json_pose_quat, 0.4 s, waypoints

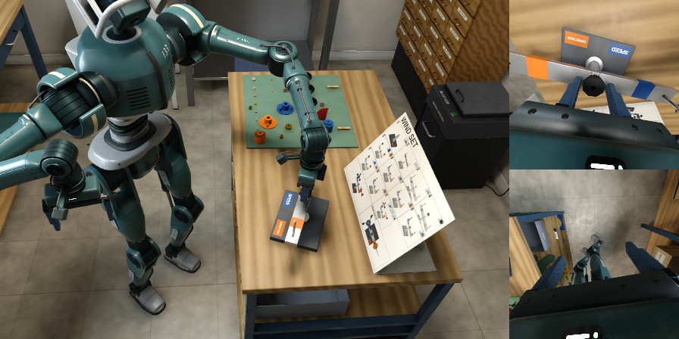R 257 -387 300, 0 -1 -100, -62 -78 1, 110. L 580 125 152, 1 0 -100, -32 95 -1, 46. Base. Camera 927 -685 1182, -37 56 -74, 81 58 4
{"right": {"position": [0.257, -0.387, 0.300], "rotation": [0.004, 0.944, -0.330, 0.002], "gripper": 0.110}, "left": {"position": [0.580, 0.125, 0.152], "rotation": [0.006, -0.163, 0.987, -0.003], "gripper": 0.046}, "base": [0.000, 0.000, 0.000]}

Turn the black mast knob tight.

{"right": {"position": [0.258, -0.386, 0.300]}, "left": {"position": [0.580, 0.125, 0.153], "rotation": [0.004, -0.562, 0.827, -0.004]}}
